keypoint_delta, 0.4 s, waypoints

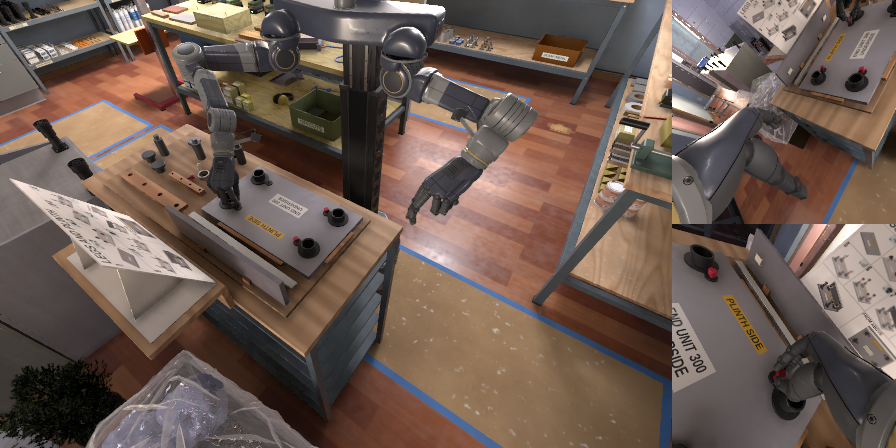R -336 686 719, 5 100 -4, -11 -3 -99, 5, tips 14 36 123, 24 55 125, 5 57 125, -10 43 56, -22 42 51. L 203 537 518, 0 100 0, 92 0 40, 96, tips 15 12 123, 23 -106 124, 6 -106 125, -10 -40 66, -22 -39 60. Base. Camera 1605, -3 75 67, 100 4 0

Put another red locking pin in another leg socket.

R499510501500500496501500505t502520492i498490496m500490495r500500500l500500500 L500500500t500500500i500500500r500500500l501501500 B500500500
